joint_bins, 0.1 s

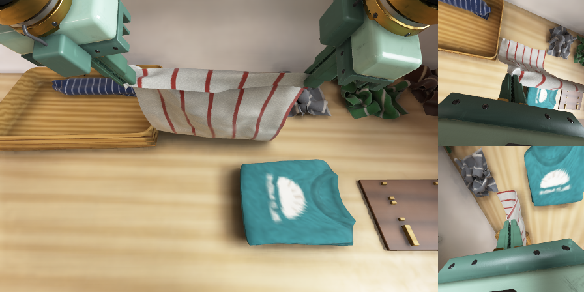R joints 145 46 -104 130 -105 86 -30, 453 -136 1047, 40 16 -90, -92 7 -39, 2. L joints 115 46 -72 130 128 -114 122, 456 136 1046, 40 -17 -90, -3 -98 17, 3. Torso joints 215. Base. Head 0 54. Camera 195 0 1237, 58 0 -81, 0 -100 0

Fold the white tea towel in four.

133 128 132 125 133 133 123 0 137 127 128 125 137 125 130 14 128 128 128 128 128 128
